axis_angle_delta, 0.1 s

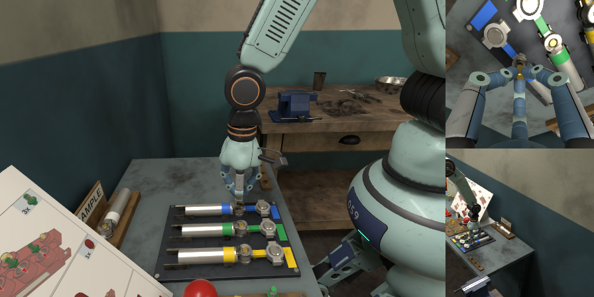R 368 -17 75, 1 0 -100, 93 37 1, 5, tips 0 -11 146, 10 6 146, -9 5 146. Base. Camera 422 414 432, -3 -88 -48, -100 4 -1

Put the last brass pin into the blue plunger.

position: 0.0 0.0 0.0; rotation: 0.87 -0.23 0.43 0.2; gripper: 0.9; thumb: 0.0 1.7 -1.0; index: -2.2 -1.4 -1.6; middle: 2.3 -1.3 -1.7
